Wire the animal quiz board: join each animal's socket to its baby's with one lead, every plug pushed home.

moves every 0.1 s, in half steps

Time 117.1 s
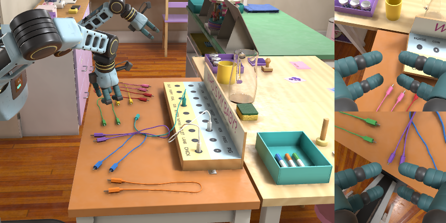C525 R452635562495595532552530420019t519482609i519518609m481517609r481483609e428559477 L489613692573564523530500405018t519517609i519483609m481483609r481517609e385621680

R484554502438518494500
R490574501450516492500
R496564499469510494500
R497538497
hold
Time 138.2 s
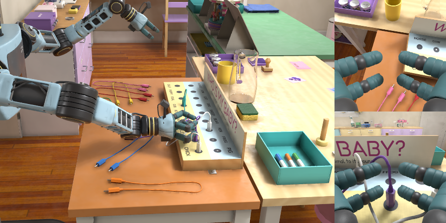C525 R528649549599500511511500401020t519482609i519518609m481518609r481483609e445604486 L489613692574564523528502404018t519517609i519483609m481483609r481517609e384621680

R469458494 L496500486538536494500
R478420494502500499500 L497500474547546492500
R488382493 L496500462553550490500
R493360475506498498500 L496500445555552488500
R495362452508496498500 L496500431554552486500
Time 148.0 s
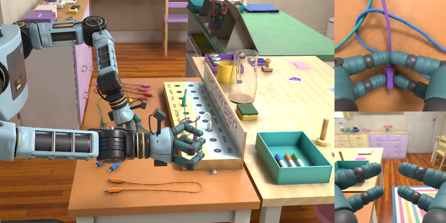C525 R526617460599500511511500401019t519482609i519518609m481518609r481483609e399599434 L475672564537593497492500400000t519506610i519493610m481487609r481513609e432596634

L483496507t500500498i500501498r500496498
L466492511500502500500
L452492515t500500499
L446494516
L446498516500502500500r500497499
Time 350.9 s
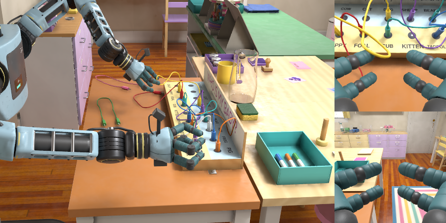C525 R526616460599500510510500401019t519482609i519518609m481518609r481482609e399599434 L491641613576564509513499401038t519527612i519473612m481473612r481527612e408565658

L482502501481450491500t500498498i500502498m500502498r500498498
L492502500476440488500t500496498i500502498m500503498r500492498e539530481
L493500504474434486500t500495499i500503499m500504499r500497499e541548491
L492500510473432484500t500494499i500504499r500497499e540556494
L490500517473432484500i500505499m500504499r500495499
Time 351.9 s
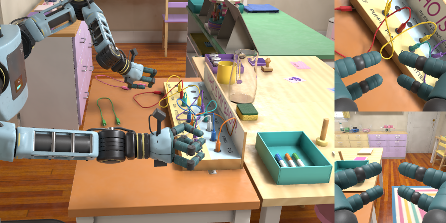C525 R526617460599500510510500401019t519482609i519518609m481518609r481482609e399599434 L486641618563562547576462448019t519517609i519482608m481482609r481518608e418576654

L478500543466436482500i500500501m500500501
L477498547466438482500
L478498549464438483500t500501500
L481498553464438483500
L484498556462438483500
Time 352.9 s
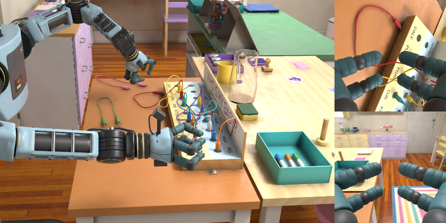C525 R526617460599500510510500401019t519482609i519518609m481518609r481482609e399599434 L479641639532579552568442546019t519518609i519482609m481482609r481518609e409582667

L509498587450446491500
L516496593448448493500
L525496601446450500500
L532498603446452506500
L534502597446456514500
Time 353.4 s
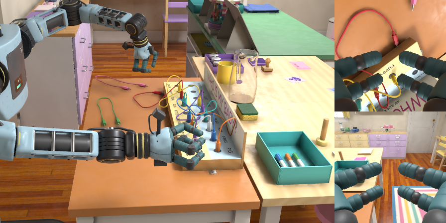C525 R526617460599500510510500401019t519482609i519518609m481518609r481482609e399599434 L482641659518595527538468587019t519518609i519482609m481482609r481518609e402587674

L532510581447460520500
L521520555458468521500
L512530530470476518500
L504524514485486512500
L499514504493492506500
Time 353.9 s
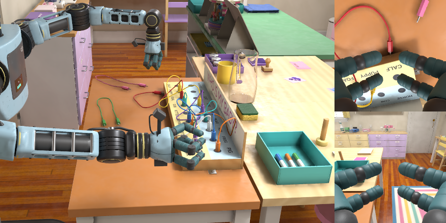C525 R526617460599500510510500401019t519482609i519518609m481518609r481482609e399599434 L487645669501600501520498598019t519518609i519482609m481482609r481518609e409591669

hold
hold
hold
L490532501500494500500
L482564501500488500500e489516511
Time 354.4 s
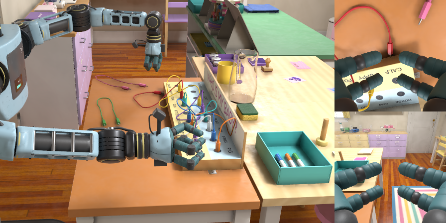C525 R526617460599500510510500401019t519482609i519518609m481518609r481482609e399599434 L486647669500600500517500599019t519518609i519482609m481482609r481518609e410592669

L475592500500482500500
L475600500500480500500
L479602499500478500500
L484598500499480498500
L490582501499486498500
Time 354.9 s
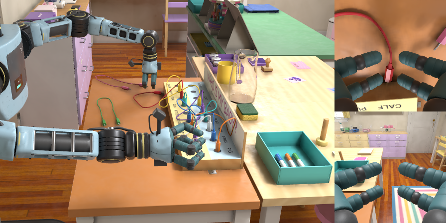C525 R526617460599500510510500401019t519482609i519518609m481518609r481482609e399599434 L482669670500600500502500600019t519518609i519482609m481482609r481518609e407598672

L494560500499492498500
L496540499
L498526499
hold
Lt500495500i500505500m500505500r500495500
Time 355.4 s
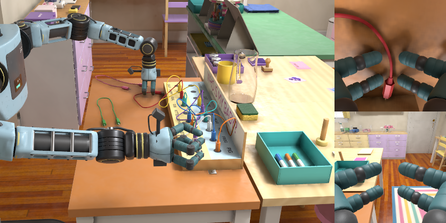C525 R526616460599500510510500401019t519482609i519518609m481518609r481482609e399599434 L482675669500600500500500600018t519517608i519483608m481483609r481518609e408601672

Lt500496501i500504501
Lt500496501i500504501
L497510503t500496501i500504501m500504501r500496501
Lt500496501i500504501m500504501r500496501
Lt500496501i500504501m500504501r500496501
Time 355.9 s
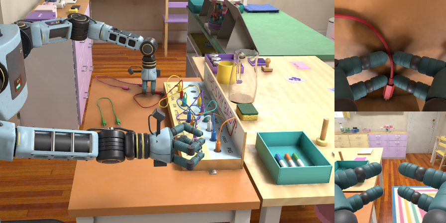C525 R526617460599500510510500401019t519482609i519518609m481518609r481482609e399599435 L482675669500600500500500600004t519510608i519490608m481489608r481511608e408601672

Lt500496501i500504501m500498501r500502501
Lt500496501i500504501r500502501
Lt500496501i500504501
Lt500496501i500504501
Lt500500501i500500501m500500501r500500501
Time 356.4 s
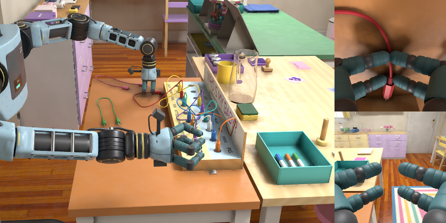C525 R526617460599500510510500401019t519482609i519518609m481518609r481482609e399599435 L482675669500600500500500600000t519506609i519492609m481488608r481512608e408601672

Lt500498499i500504498m500505498r500496498
Lt500496497i500508495m500509495r500492495
Lt500494496i500509494m500510494r500490494
Li500509494
L499506502t500495497
L499502502
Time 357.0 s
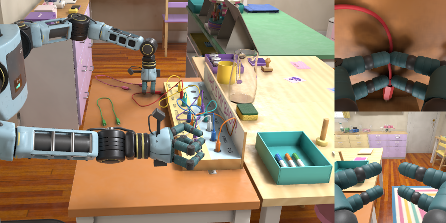C525 R526617460599500510510500401019t519482609i519518609m481518609r481482609e399599435 L482675669500600500500500600000t519505607i519493607m481491607r481509607e408601672

L499492502
L499482502
L499462502e500480500
L498446501
L498452499i500509494
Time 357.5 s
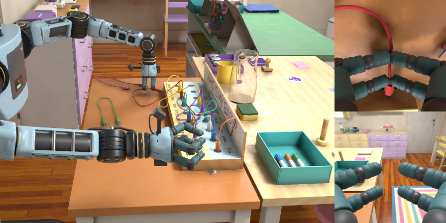C525 R526616460599500510510500401019t519482609i519518609m481518609r481482609e399599434 L482669669500600500500500600000t519506608i519493608m481491607r481508607e407599672

Lt500496498i500506496m500504497r500496497
Lt500498499i500504498m500502499r500498499
hold
hold
L502448499510508497500
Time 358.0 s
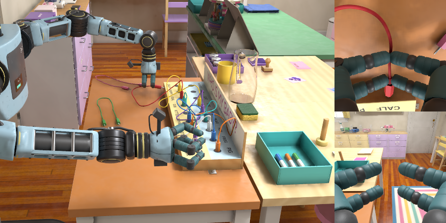C525 R526617460599500510510500401019t519482609i519518609m481518609r481482609e399599434 L482667669500600500500500600000t519506608i519493608m481490608r481509608e406598673

L504402499519518495500t500497498i500505497m500504498r500496498
L510374497531532492500t500496498
L514380498541544489500i500506496e495446495
L524394498544552488500t500495497m500503498r500497498e502454491
L533408500549554489500i500508495m500504498e507458486
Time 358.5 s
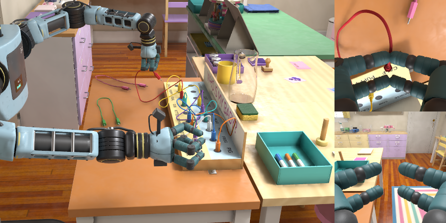C525 R526617460599500510510500401019t519482609i519518609m481518609r481482609e399599434 L485645670510597522525476594000t519506609i519493609m481493606r481506606e404589673

L542420501547556490500t500495496r500496497
L548430502547558492500t500494496i500509494m500504497
L552440503547558492500m500505497r500495497
L554448502547558492500t500493495i500510493m500505496r500495496
L554460502545558492500i500511492m500506496r500494496
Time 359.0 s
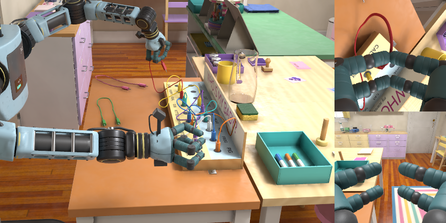C525 R526617460599500510510500401019t519482609i519518609m481518609r481482609e399599434 L496631670530584545555446564000t519505609i519493609m481494606r481506606e406584670

L552466503545560492500t500493495
L550474503545560492500t500492494i500512491m500507495r500493495
L550480503545560492500e496496501
L550488503547558492500i500513490m500508494r500492494e495500503
L549496504547558492500e495504505
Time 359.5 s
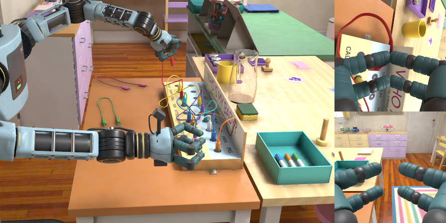C525 R526617460599500510510500401019t519482609i519518609m481518609r481482609e399599434 L507626671552568552569431522000t519505609i519493609m481494606r481505606e406583670

L548500502549556491500e495506505
L546502502549556491500
L544504503551554489500
L544504503553552488500e495528512
L542504503553550490500e497534511
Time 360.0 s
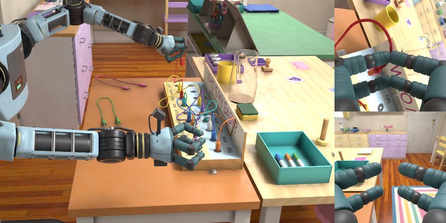C525 R526617460599500510510500401019t519482609i519518609m481518609r481482609e399599434 L519626671577544546561429465000t519505609i519494609m481495606r481505606e405585671

L542504503555550489500e500532508
L539504506557548489500
L536504505559546488500
L530506504561542488500
L524508504561540490500
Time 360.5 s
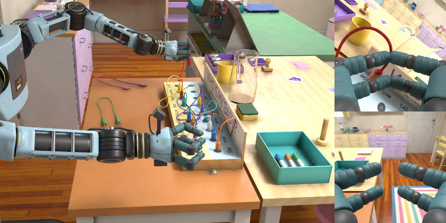C525 R526617460599500510510500401019t519482609i519518609m481518609r481482609e399599434 L527626672591523534541447426000t519505609i519494609m481495606r481505606e406590672

L518512504563538489500
L511516503565536489500
L505524505567532488500
L501538504566528491500
L499566502552522492500t500491493
